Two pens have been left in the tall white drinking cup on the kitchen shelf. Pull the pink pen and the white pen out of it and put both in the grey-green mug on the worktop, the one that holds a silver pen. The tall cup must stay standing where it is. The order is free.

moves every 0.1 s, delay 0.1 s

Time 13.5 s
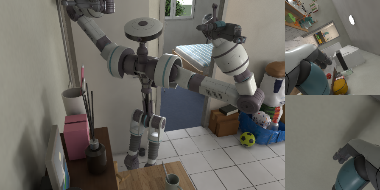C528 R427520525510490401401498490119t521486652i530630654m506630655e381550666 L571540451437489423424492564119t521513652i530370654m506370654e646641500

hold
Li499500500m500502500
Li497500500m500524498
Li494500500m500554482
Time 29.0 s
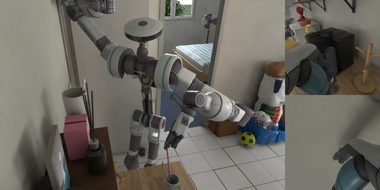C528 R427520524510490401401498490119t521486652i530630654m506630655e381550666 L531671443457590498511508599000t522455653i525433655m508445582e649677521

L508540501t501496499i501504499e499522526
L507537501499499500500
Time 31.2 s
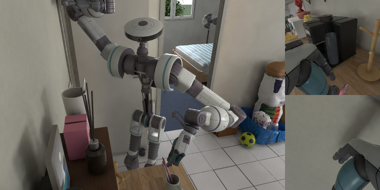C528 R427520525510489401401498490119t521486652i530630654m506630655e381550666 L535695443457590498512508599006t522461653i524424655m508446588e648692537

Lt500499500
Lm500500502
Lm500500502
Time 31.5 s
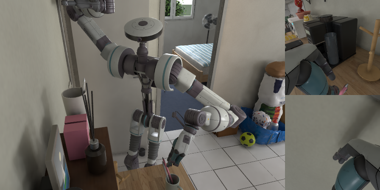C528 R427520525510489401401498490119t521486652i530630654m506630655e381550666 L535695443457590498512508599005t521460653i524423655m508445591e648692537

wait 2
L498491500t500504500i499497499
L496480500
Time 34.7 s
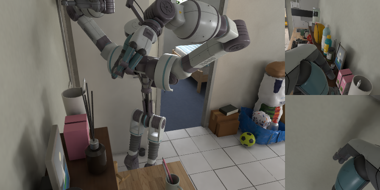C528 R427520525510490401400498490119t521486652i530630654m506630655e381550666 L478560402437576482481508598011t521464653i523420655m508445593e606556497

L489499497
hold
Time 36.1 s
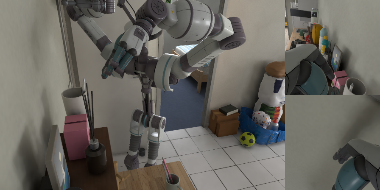C528 R427520525510489401401498490119t521486652i530630654m506630655e381550666 L474560400437575481481509598011t521464653i523420655m508445593e599553495

L486506498
L477510497498500499500
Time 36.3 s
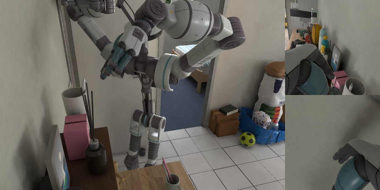C528 R427520525510490401401498490119t521486652i530630654m506630655e381550666 L473560400437575480481509598011t521464653i523420655m508445593e599553495

L473511496498500499500
L473512496498500499500
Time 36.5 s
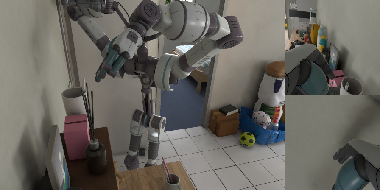C528 R427520525510490401401498490119t521486652i530630654m506630655e381550666 L467563399438576479481511598011t521464653i523420655m508445593e596552494

L477513496e483498493
L482511496e486502491
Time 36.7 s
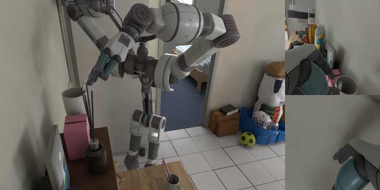C528 R427520525510490401401498490119t521486652i530630654m506630655e381550666 L462565399439576479481512597011t521464653i523420655m508445593e591550493

L488508497499500500500e490504491
L494505498e496504494
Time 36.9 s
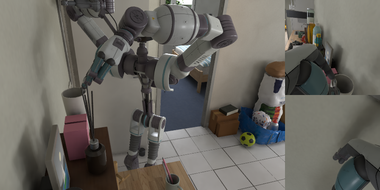C528 R427520525510489401401498490119t521486652i530630654m506630655e381550666 L459567398439576478481512597011t521464653i523420655m508445593e588550491

Le500502498
hold
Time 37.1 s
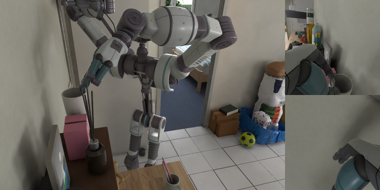C528 R427520525510489401401498490119t521486652i530630654m506630655e381550666 L457568397439576478481513597011t521464653i523420655m508445593e587551490

hold
hold
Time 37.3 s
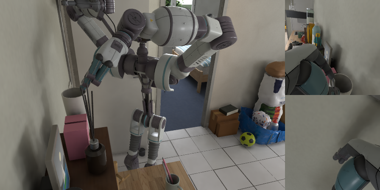C528 R427520525510490401401498490119t521486652i530630654m506630655e381550666 L457569398439576478481513597011t521464653i523420655m508445593e587551490

hold
hold
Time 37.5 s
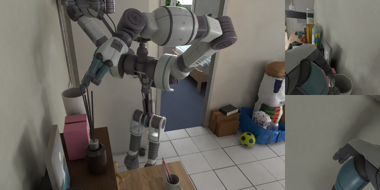C528 R427520525510489401401498490119t521486652i530630654m506630655e381550666 L457568398439576478481513597011t521464653i523420655m508445593e587551490

L501500500
hold
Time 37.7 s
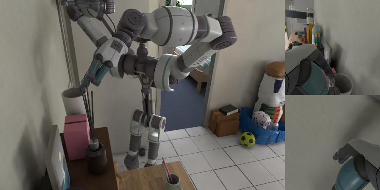C528 R427520525510490401401498490119t521486652i530630654m506630655e381550666 L457568397439576478481513597011t521464653i523420655m508445593e587551490

hold
hold
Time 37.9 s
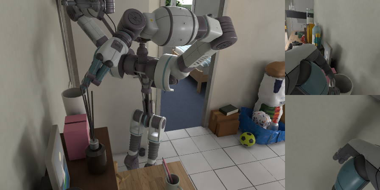C528 R427520525510489401401498490119t521486652i530630654m506630655e381550666 L458568397439576478481513597011t521464653i523420655m508445593e587551490

hold
Lt500498500i500502500
Lt500495500i501505500
Li501505500
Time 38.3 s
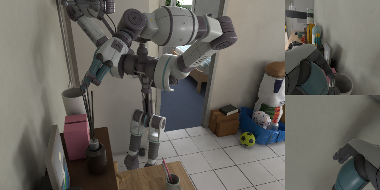C528 R427520525510489401401498490119t521486652i530630654m506630655e381550666 L458568397439576478481513597011t521464653i523420655m508445593e587551490

Lt500496500i501505500
Lt500496500i500505500
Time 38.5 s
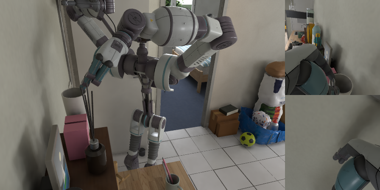C528 R427520525510490401401498490119t521486652i530630654m506630655e381550666 L458568397439576478481513597006t521461653i524423655m508445593e587551490

Lt500496500i500505500
Lt500496500i500505500
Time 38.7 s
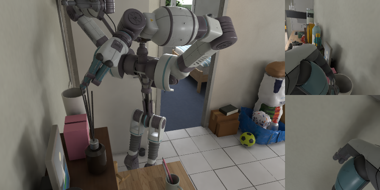C528 R427520525510489401401498490119t521486652i530630654m506630655e381550666 L458568398439576478481513597002t521458653i524427655m508445593e587551490

Lt500496500i501506500
Lt500499499i500502499
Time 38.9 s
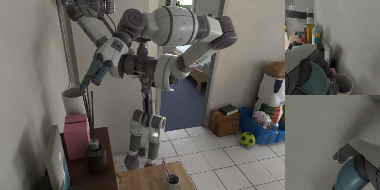C528 R427520525510489401401498490119t521486652i530630654m506630655e381550666 L458568398439576478481513597000t522456653i524429655m508445593e587551490

Lt500496498i501505497m500500499
Lt501491497i502508496m500501496
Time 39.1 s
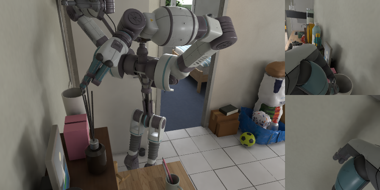C528 R427520525510490401401498490119t521486652i530630654m506630655e381550666 L458568397439576478481513597000t522456653i524431656m508445593e587551490

Lt501490497i502509497
Lm500500496
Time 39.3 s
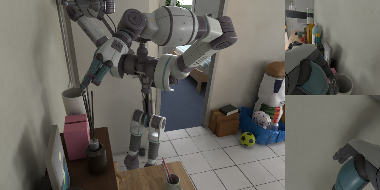C528 R427520525510490401401498490119t521486652i530630654m506630655e381550666 L458568397439576478481513597000t522455653i525432654m508446591e587551490

Lm500500496
Li501509497m500500496
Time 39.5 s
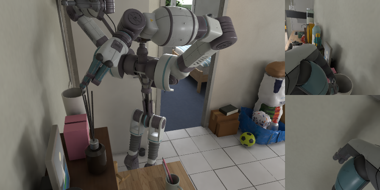C528 R427520525510490401401498490119t521486652i530630654m506630655e381550666 L458568397439576478481513597000t522454652i525431654m508446589e587551490

Lm500500496
hold
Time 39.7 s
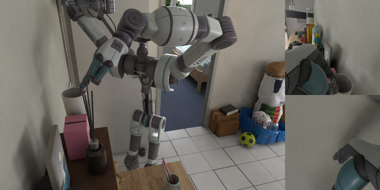C528 R427520525510489401401498490119t521486652i530630654m506630655e381550666 L458568397439576478481513597000t522454652i525432654m508446586e587551490

Lm500500496
hold
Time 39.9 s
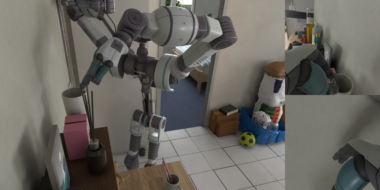C528 R427520525510489401401498490119t521486652i530630654m506630655e381550666 L458568397439576478481513597000t522454652i525432654m508446583e587551490

Lm500499497
L500499500
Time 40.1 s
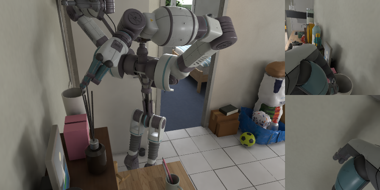C528 R427520525510490401401498490119t521486652i530630654m506630655e381550666 L458568397439576478481513597000t522454652i525432654m508446582e587551490

L500494500
L501487500
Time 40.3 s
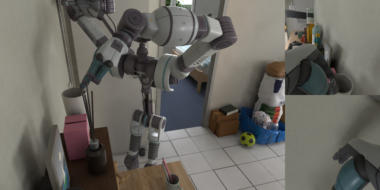C528 R427520525510490401401498490119t521486652i530630654m506630655e381550666 L458568397439576478481513597000t522454652i525432654m508445580e587551490

L500477500
L500469500500500501500
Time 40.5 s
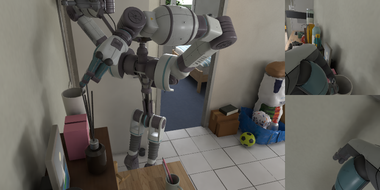C528 R427520525510490401401498490119t521486652i530630654m506630655e381550666 L458566397439576478481513597000t522454652i525432654m508445580e587551490

L499464501500500502500
L500462500500500503500
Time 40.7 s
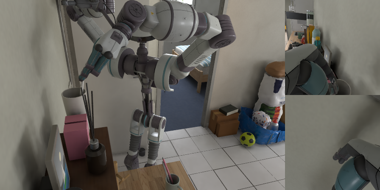C528 R427520525510489401401498490119t521486652i530630654m506630655e381550666 L458560397438575478481512597000t522454652i525432654m508445580e586550491

L502459500500500503500
L505457500500500503500
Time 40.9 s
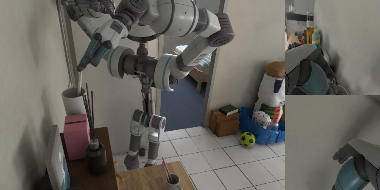C528 R427520525510489401401498490119t521486652i530630654m506630655e381550666 L457552398437574478481512597000t522454652i525432654m508445580e584548492

L507455502500500503500
L510456503499500503500
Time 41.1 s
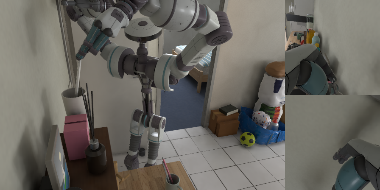C528 R427520525510489401401498490119t521486652i530630654m506630655e381550666 L458544398435573479481511597000t522454652i525432654m508445580e582547493

L514462504
L518471505
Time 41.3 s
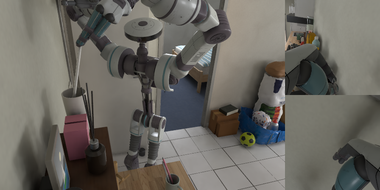C528 R427520525510490401401498490119t521486652i530630654m506630655e381550666 L460534398434572479481511597000t522454652i525432654m508445580e581545494

L517480504
L513488502
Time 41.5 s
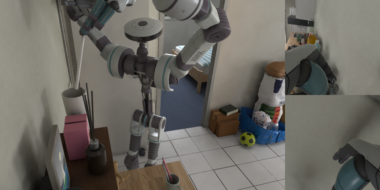C528 R427520525510489401401498490119t521486652i530630654m506630655e381550666 L463528399433571478481512597000t522454652i525432654m508445580e582544495

L506495500
L502499500
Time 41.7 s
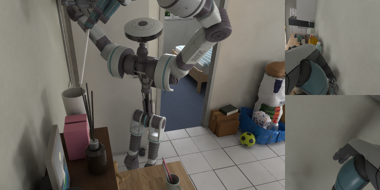C528 R427520525510489401401498490119t521486652i530630654m506630655e381550666 L466525400433571478480512597000t522454652i525432654m508445580e583544496

hold
hold
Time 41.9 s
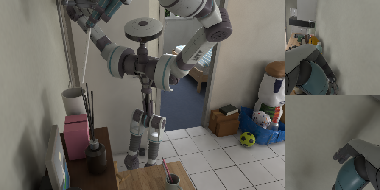C528 R427520525510490401401498490119t521486652i530630654m506630655e381550666 L467525400433571478480512597000t522454652i525432654m508445580e583544496

hold
hold
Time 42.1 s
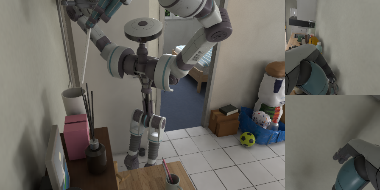C528 R427520525510490401401498490119t521486652i530630654m506630655e381550666 L466525400433571478480512597000t522454652i525432654m508445580e584544496

hold
L500500500
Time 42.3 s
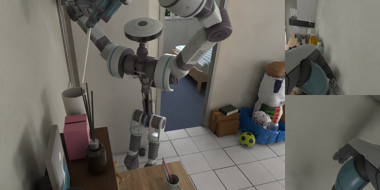C528 R427520525510489401401498490119t521486652i530630654m506630655e381550666 L467525400433571478480512597000t522454652i525432654m508445580e584544496

L499499500501500500500
hold
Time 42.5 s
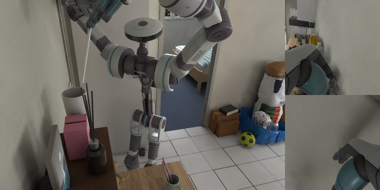C528 R427520525510489401401498490119t521486652i530630654m506630655e381550666 L467525400433571478480512597000t522454652i525432654m508445580e584544496

hold
hold
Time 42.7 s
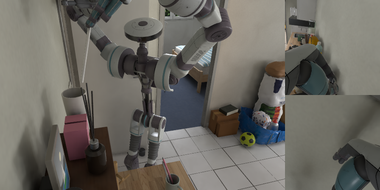C528 R427520525510490401401498490119t521486652i530630654m506630655e381550666 L466524400433571479480511597000t522454652i525432654m508445580e583544496

L501500500
L506500501
